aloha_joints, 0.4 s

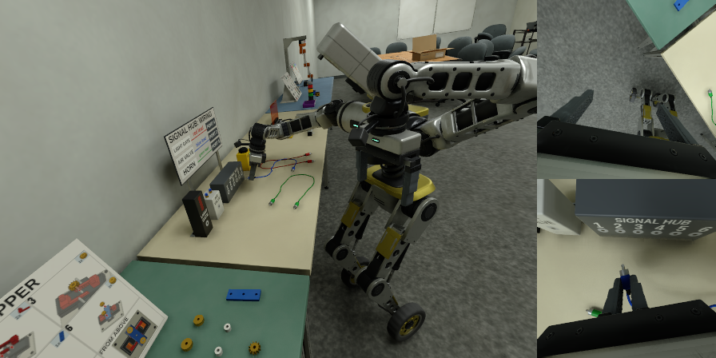R joints 57 53 -49 113 59 -102 66, 471 -277 90, 31 -11 -94, -35 -94 0, 14. L joints -12 126 29 96 126 -99 22, 374 369 306, 0 0 -100, 0 -100 0, 110. Torso joints 353. Base. Camera 737 717 599, -29 -84 -46, -91 39 -14
[-0.210, 2.192, 0.512, 1.672, 2.205, -1.720, 0.380, 1.00, 0.997, 0.930, -0.852, 1.969, 1.023, -1.780, 1.145, 0.13, 0.353, 0.000, 0.000, 0.000]

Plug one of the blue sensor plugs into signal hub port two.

[-0.210, 2.191, 0.512, 1.672, 2.205, -1.721, 0.380, 1.00, 1.026, 0.752, -0.911, 1.690, 0.863, -1.781, 1.308, 0.00, 0.353, 0.000, 0.000, 0.000]
